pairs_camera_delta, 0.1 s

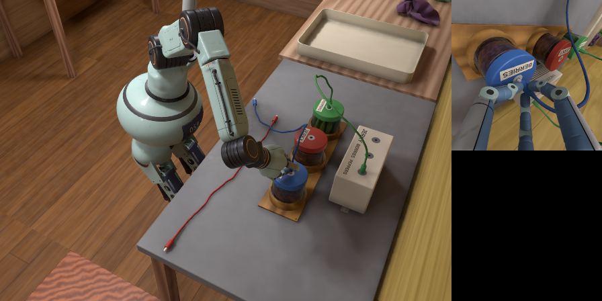R 188 47 1289, 61 17 78, 56 -78 -27, 13, tips 0 -16 147, 13 4 147, -13 4 147. Base. Camera 1106, 0 -70 -71

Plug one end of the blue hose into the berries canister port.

position x=+0 y=+4 z=+4 rotation rx=+0.1 ry=+0.1 rz=-0.1 grip=-12 thumb thumb_x=+0 thumb_y=+0 thumb_z=+0 index index_x=-14 index_y=-2 index_z=-6 middle middle_x=+14 middle_y=-3 middle_z=-6 | base forward=+0 left=+0 turn_left=+0.0
